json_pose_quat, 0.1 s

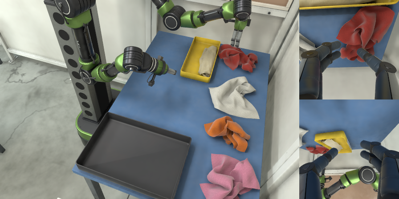R 430 -139 150, 7 70 -71, -100 7 -3, 45, tips 0 -32 146, 12 31 147, -12 31 147. L 705 210 146, 7 0 -100, 11 99 1, 33, tips 0 25 147, 12 -25 148, -12 -24 148. Base. Camera 665 -932 892, -24 61 -75, 93 37 0
{"right": {"position": [0.430, -0.139, 0.150], "rotation": [0.288, -0.633, 0.674, 0.250], "gripper": 0.045, "thumb": [0.000, -0.032, 0.146], "index": [0.012, 0.031, 0.147], "middle": [-0.012, 0.031, 0.147]}, "left": {"position": [0.705, 0.210, 0.146], "rotation": [0.037, 0.058, 0.998, 0.002], "gripper": 0.033, "thumb": [0.000, 0.025, 0.147], "index": [0.012, -0.025, 0.148], "middle": [-0.012, -0.024, 0.148]}, "base": [0.000, 0.000, 0.000]}

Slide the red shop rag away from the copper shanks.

{"right": {"rotation": [0.288, -0.633, 0.674, 0.249], "thumb": [0.000, -0.031, 0.146], "middle": [-0.012, 0.030, 0.147]}, "left": {"position": [0.707, 0.208, 0.128], "rotation": [0.028, 0.014, 1.000, 0.000], "gripper": 0.057, "thumb": [0.000, 0.038, 0.145], "index": [0.012, -0.036, 0.147], "middle": [-0.012, -0.037, 0.147]}}
